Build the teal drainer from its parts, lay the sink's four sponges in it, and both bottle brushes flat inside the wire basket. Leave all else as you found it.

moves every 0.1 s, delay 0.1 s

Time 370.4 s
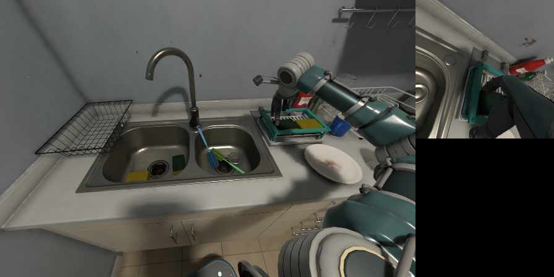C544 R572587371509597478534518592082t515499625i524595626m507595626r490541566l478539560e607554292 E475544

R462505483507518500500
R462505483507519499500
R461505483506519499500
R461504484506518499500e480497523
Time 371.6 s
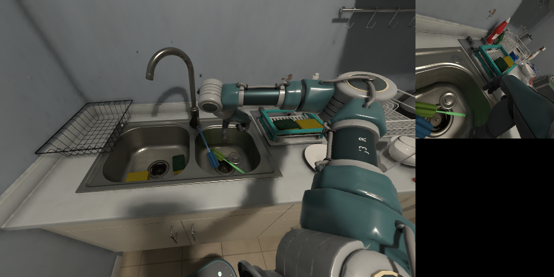C544 R526594356508600499589493545082t515498624i524595626m507595626r490541566l478539560e579538319 E475544

R458505500505519496500e440481518
R456505503504516496500e437484514
R452506505502511497500e435483508
R448507506501505499500e435486503
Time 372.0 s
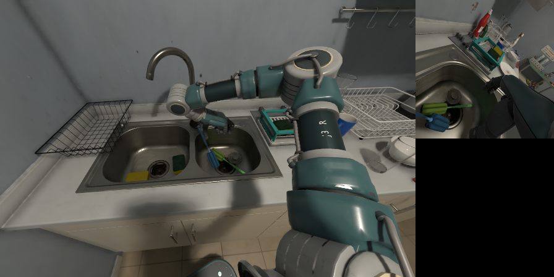C544 R509596357515599502596485521082t515498624i524595626m507595626r490541566l478539560e554529327 E475544

R445506506501502500500e439497501
R445507506e440501498
R445507506e441506495
R444507506e443513493
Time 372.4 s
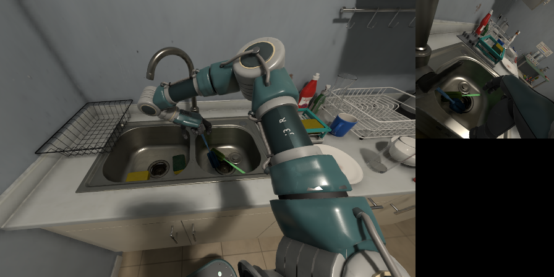C544 R486599361516599503597484518082t515498624i524595626m507595626r490541566l478539560e528526327 E475544

R445509506e445522492
R450516506e450531492
R460530505
R474543503
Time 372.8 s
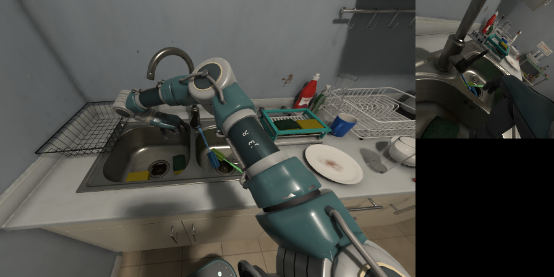C544 R465605364516599502597484518082t515498624i524595626m507595626r490541566l478539560e505533325 E475544

R488551501
R497554499
R500553499
R500547499
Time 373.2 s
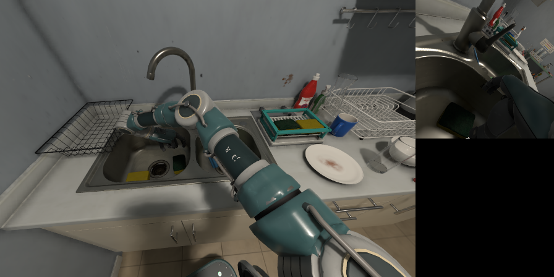C544 R460626365516599503597484518082t515498624i524595626m507595626r490541566l478539560e495550323 E475544

R500537499e500543498
R501524498e505533499
R502511499e502518499
R500501499
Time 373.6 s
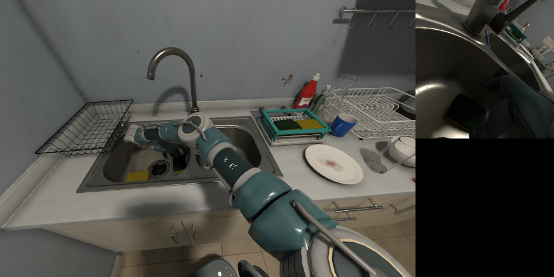C544 R460640365516599503597484518082t515498624i524595626m507595626r490541566l478539560e495565322 E475544

hold
R500499499
R500505499
R501515499500499500500
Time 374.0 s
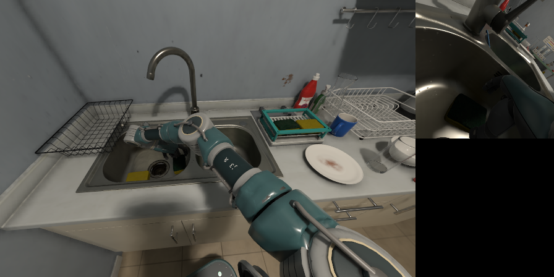C544 R460640365516599503597484518082t515498624i524595626m507595626r490541566l478539560e495566322 E475544

R502524499500498500500e498524495
R502527499500497500500e501527493
R502526499500497500500e500526492
R501522499e498521491
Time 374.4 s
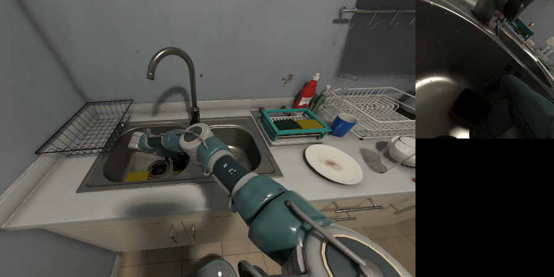C544 R461649365516599503597484521082t515498624i524595626m507595626r490541566l478539560e495574321 E475544

R501518498500498500500t500505500i500497500m500495500e498518493
R501513498t500511500i500491500m500490500e498513494
R501507499t500512500i500490500m500488500e499508495
R501503499t500511500i500490500m500488500
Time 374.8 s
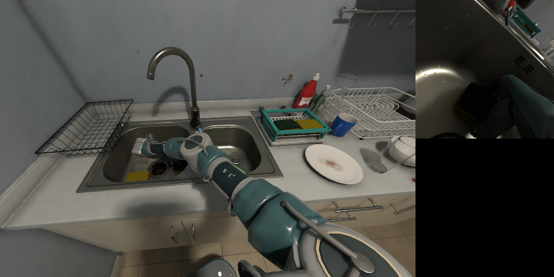C544 R461657365516599503596484523068t515506624i524589626m507588626r490541566l478539560e495581318 E475544

R500500499t500511500i500490500m500488500
Rt500511500i500489500m500488500
Rt500498500i500489500m500494500
Ri499495499m500498499
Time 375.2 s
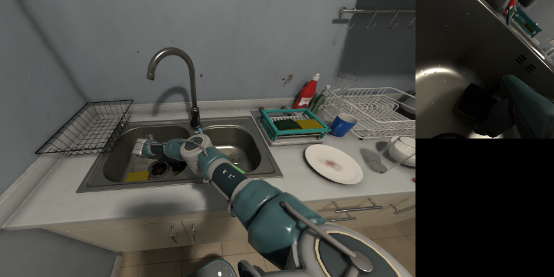C544 R461658365516599503596484523052t515511625i524580626m507577626r490541566l478539560e494582318 E475544

Ri499493499
Rt501506500i499497499m499496499l501500499
Rt501512500i500494500m499493499r500500498l501500498
Rt501517499i499493499m499491498r500500497l501500497
Rm500493498r500500497
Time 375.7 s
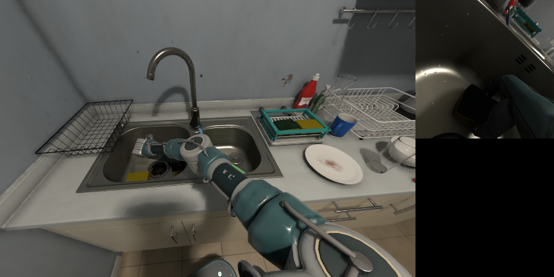C544 R461658365515599503596484524053t515508624i524576625m506575625r490541566l479539559e494582318 E475544

Rt501514499i499492499m500493499r500500497l501500497
Rt501513499i500492499m500493499r500500497
R500496498t501513499i500492499m500493499r500500497l500500498
R500489499t501513499i500492499m500493499r500500497l500500498
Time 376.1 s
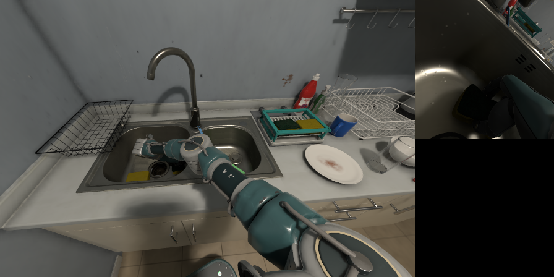C544 R461658365515599503596484524044t515514624i523573625m506572625r490540562l479539556e494582318 E475544

R500479499t501513499m500493499l500500498
R501468499t501514498i499492499m500493498r500501497l500501498
R501458498501498500500t501514498i499492499m500492498
R500449499500494500500t500514498l500501499
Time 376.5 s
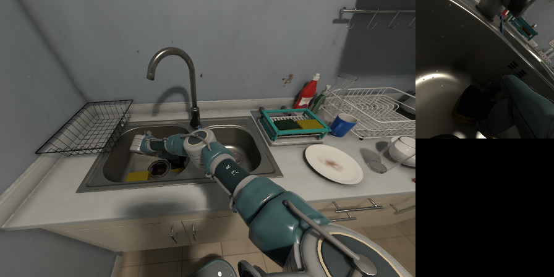C544 R461650365515599503596484524038t515516625i523569625m507569625r491540558l479539553e498577321 E475544

R500444499500491500500r499501499l500501499
R500443498500489499500t500511499i500494499e513459512
R501444498500488499500t501508499i500495499m499496499r499501499l500501499e511447509
R504443498500489499500t501507499i500496499r500501500l500500501e510439504
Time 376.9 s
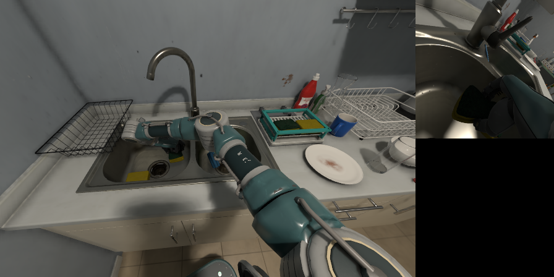C544 R461628365515599506592484535036t515516625i523568625m507567625r490542557l478541552e506563327 E475544

R514449498500489500500t501506499r500500502e520442503
R530460498500489499500i500497500m500497500r500499503l501499503e534447502
R544471499500489499500t500507500r500499504l501499503e544452501
R552482499500489499500t500510499i500495499m500496499e551463500
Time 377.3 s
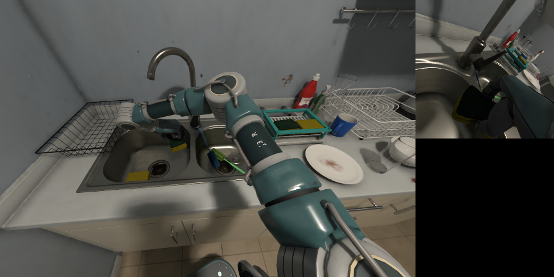C544 R468608365514599509585483549040t515513624i524568626m506568625r490542558l478541553e515539329 E475544

R555488499500489500500r500500501e557475499
R555491499500489500500i499495499
R555490498500489499500
R555490498500489499500
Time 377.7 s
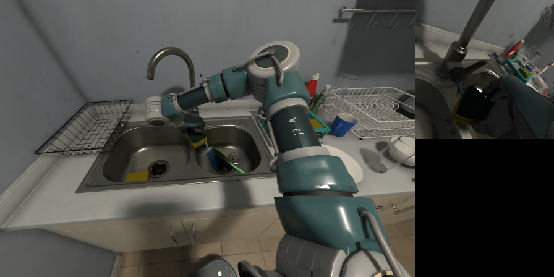C544 R490601365513599511576483562040t515513625i524568626m507568626r490541561l479540555e539526328 E475544

R555489499500489499500t501511499r500500499l500500499
R555489499501489499500
R555490499501489499500
R555490498500489499500e571524470
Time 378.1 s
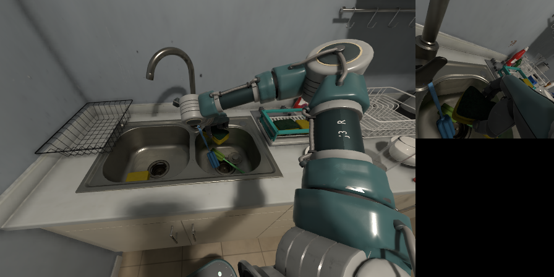C544 R510598364512598513566483573040t515513624i524569626m507568626r490541560l478540555e566526321 E475544

R554490499500489499500e570537465
R555490502501490500500e566544458
R554490507501489500500e558546453
R554490512501489499500t501510500
